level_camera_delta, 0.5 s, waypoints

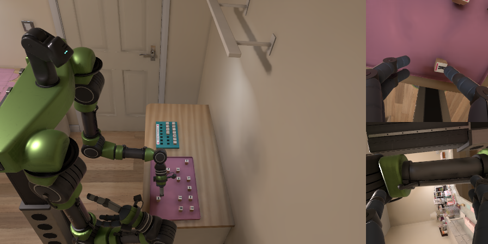R -202 829 426, -97 11 22, 10 99 -3, 126, tips 0 -75 146, 12 74 147, -12 74 147. L -2 1331 824, 0 100 3, 18 3 -98, 52, tips 0 35 145, 12 -34 146, -12 -35 147. Base. Camera 1410, 7 69 72, 100 -10 0

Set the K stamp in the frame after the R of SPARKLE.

R500500500500500500500 L492515469499511500500t500500500i500499500m500500500 B500500500
